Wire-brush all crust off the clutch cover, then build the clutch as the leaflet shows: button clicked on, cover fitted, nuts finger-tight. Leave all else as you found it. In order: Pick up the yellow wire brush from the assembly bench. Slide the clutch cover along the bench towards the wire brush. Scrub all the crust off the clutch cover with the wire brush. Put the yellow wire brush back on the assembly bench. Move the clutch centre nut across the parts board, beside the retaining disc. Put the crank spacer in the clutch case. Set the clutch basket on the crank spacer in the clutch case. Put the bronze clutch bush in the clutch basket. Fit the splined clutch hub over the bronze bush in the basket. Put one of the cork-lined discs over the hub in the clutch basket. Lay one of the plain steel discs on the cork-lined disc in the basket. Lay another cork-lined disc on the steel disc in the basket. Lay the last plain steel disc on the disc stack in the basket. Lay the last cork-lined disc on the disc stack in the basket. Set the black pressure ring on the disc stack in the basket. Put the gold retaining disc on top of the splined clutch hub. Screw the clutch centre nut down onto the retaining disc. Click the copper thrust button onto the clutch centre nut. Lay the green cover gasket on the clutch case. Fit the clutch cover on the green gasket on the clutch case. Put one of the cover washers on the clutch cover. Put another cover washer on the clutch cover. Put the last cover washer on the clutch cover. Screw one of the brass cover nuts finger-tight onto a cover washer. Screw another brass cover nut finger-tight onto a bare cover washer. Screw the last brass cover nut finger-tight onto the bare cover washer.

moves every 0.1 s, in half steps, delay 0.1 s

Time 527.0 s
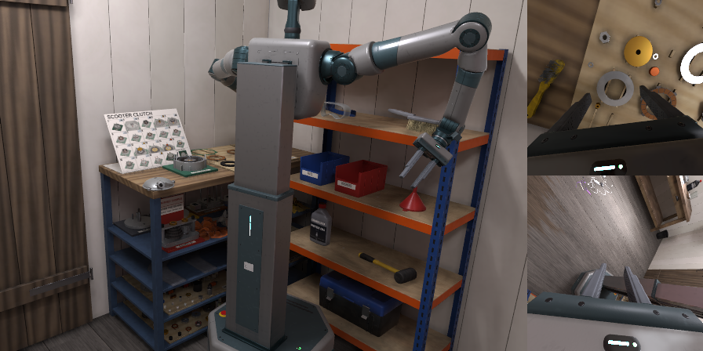C515 R630604625439571465422440516042e662478616 L490636905500600499471499404115e445527846

hold
hold
L500512500
L500524498
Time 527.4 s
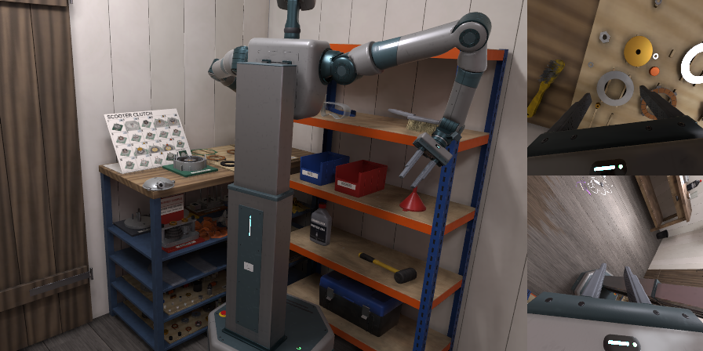C515 R630604624439571465422440516042e662478616 L490636905500600500471500404115e445527846

L498538498
L498540500
L498534500
L498520500
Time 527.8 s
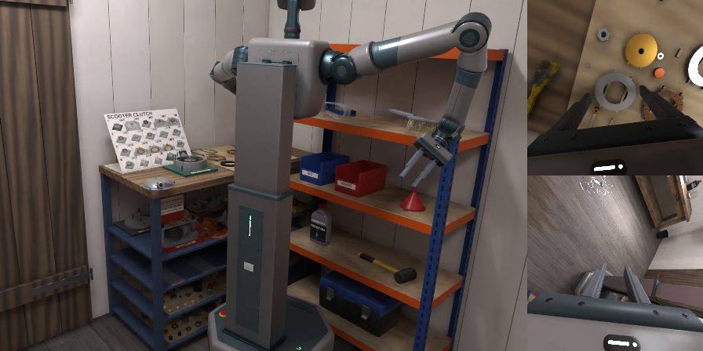C515 R630604624439571465422440516042e662478616 L490642905500600499471499404115e448531846

L500508498
hold
hold
hold
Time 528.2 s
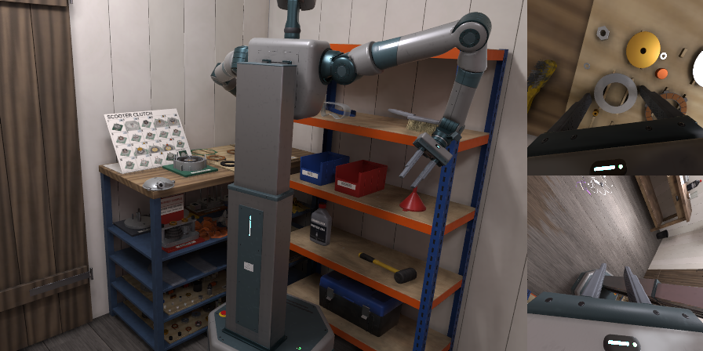C515 R630604624439571465422440516042e662478616 L490644905500600500471500404115e449532846

L498498500500500500460
L498498500500500500460
L498498498500500500460
L498498498500500500490
L498498498500500500490
L498498498500500500490
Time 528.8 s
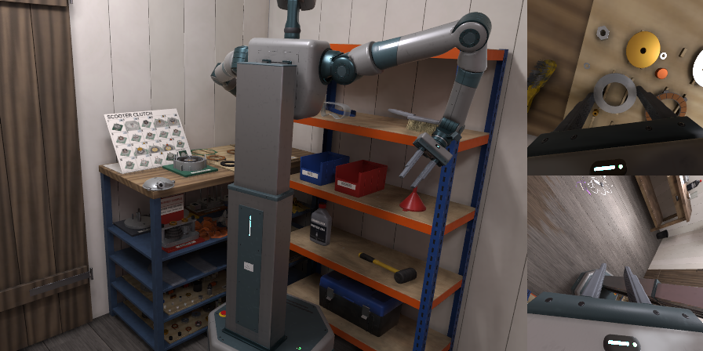C515 R630604625439571465422440516042e662478616 L490644905500600499471499404100e449532846

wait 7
L498498498
hold
hold
L498488498
L496478496e494482500
L487458484
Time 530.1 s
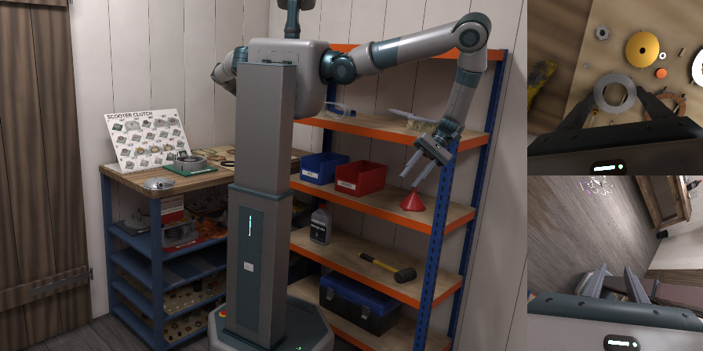C515 R630604625439571465422440516042e662478616 L490644905500600499471499404100e448532846

L477446465
L456438437
L441440412
L427450394
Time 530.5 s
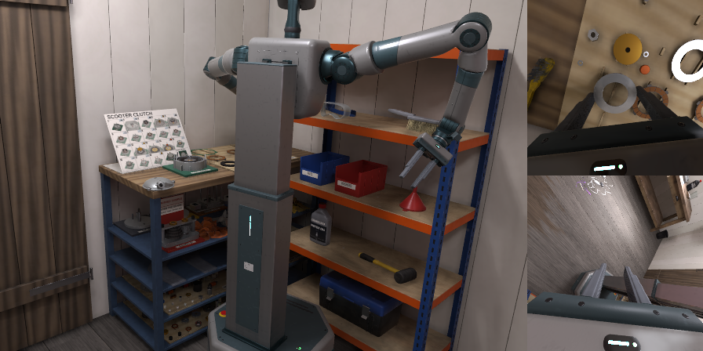C515 R630604625439570465422440516042e662478616 L485634898499600500471500404100e439525843

L424462385
L422474383
L422478381
L420480381498500500500
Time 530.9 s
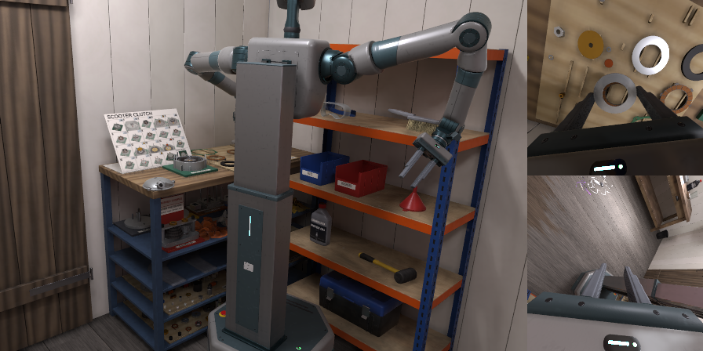C515 R630604624439571465422440516042e662478616 L472628877500600501471500404100e417519831

L418480379
L418480379
L420480379
L420480381e420484387
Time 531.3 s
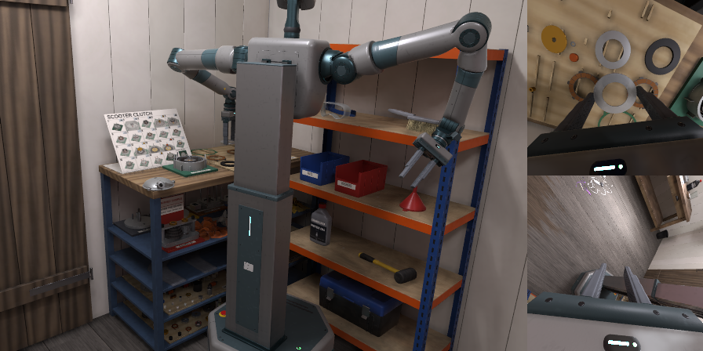C515 R630604624439571465422440516042e662478616 L457624856500600501471501404100e399516815

L420482381e426488380
L420484381498502500500e430488374
L422488381
L422496381
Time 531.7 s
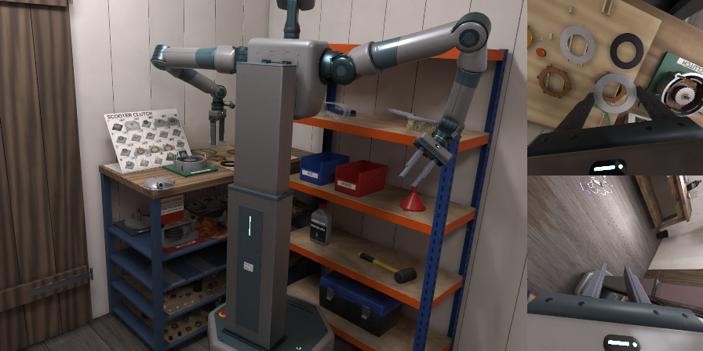C515 R630604625439571465422440516042e662478616 L443621834500600500470500404100e385513793

L420502381e458470375
L420508381e464468371
L420512381e474468373
L424512385e482466377
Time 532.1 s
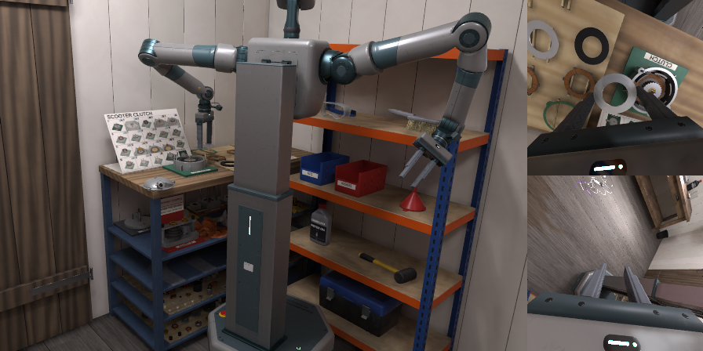C515 R630604624439571465422440516042e662478616 L429622813500600500470500405100e377507770

L429512394
L445510416
L462506443
L479502471
